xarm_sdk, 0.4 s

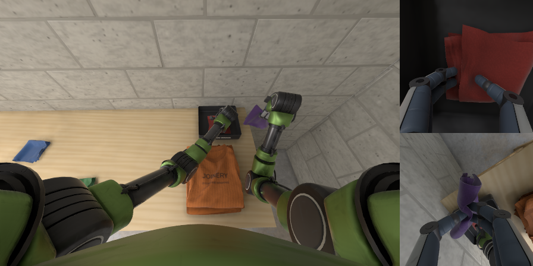R 565 -340 222, 26 0 -97, -86 45 -23, 0, tips 0 -5 141, 12 7 144, -12 7 144. L 613 -145 22, 1 0 -100, 100 2 1, 32, tips 0 24 145, 12 -25 146, -12 -25 146. Base. Head 0 58. Camera 103 -2 771, 53 0 -85, 0 -100 0
right.set_servo_cartesian([565.1, -339.8, 222.0, -166.8, 6.9, -116.0])
right.set_gripper_position(0)
right.move_thumb(0.0, -5.5, 141.2)
right.move_index(11.5, 7.1, 144.1)
right.move_middle(-11.5, 7.3, 143.7)
left.set_servo_cartesian([612.9, -144.7, 22.4, 179.7, 0.0, 91.3])
left.set_gripper_position(214)
left.move_thumb(0.0, 24.3, 144.7)
left.move_index(11.5, -24.5, 146.1)
left.move_middle(-11.5, -24.6, 146.2)
base.move(0.0, 0.0, 0.0)
head.move(0.0, 58.0)

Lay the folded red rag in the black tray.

right.set_servo_cartesian([565.3, -339.8, 222.0, -166.8, 6.9, -116.0])
right.move_thumb(0.0, 8.8, 133.4)
right.move_index(11.5, -5.1, 138.3)
right.move_middle(-11.5, -4.8, 138.0)
left.set_servo_cartesian([608.5, -144.5, 20.8, 179.6, -0.1, 91.3])
left.set_gripper_position(0)
left.move_thumb(0.0, 5.3, 138.8)
left.move_index(11.5, -7.7, 141.5)
left.move_middle(-11.5, -8.3, 142.1)
base.move(0.0, 0.2, 0.0)
